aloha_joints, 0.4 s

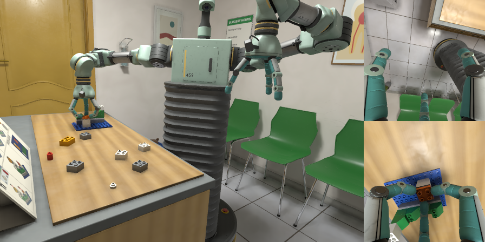R joints 115 99 -124 123 -128 99 -97, 287 -484 60, 1 3 -100, 3 -100 -3, 33, tips 0 -26 133, 21 11 133, -20 11 132. L joints 104 44 -87 102 -120 124 -74, 481 226 250, 0 0 -100, 0 -100 0, 142, tips 0 82 147, 71 -41 147, -71 -41 147. Torso joints 337. Base. Camera 1124 149 298, -95 -20 -23, -22 97 6
[1.822, 0.765, -1.526, 1.784, -2.103, 2.168, -1.285, 1.00, 0.000, 0.082, 0.147, 0.071, -0.041, 0.147, -0.071, -0.041, 0.147, 2.006, 1.724, -2.173, 2.142, -2.229, 1.728, -1.689, 0.23, 0.000, -0.026, 0.133, 0.021, 0.011, 0.133, -0.020, 0.011, 0.132, 0.337, 0.000, 0.000, 0.000]

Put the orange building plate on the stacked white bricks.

[1.822, 0.765, -1.526, 1.784, -2.103, 2.168, -1.285, 1.00, 0.000, 0.082, 0.147, 0.071, -0.041, 0.147, -0.071, -0.041, 0.147, 2.004, 1.723, -2.174, 2.141, -2.229, 1.724, -1.687, 0.26, 0.000, -0.029, 0.132, 0.023, 0.012, 0.132, -0.022, 0.012, 0.132, 0.337, 0.000, 0.000, 0.000]
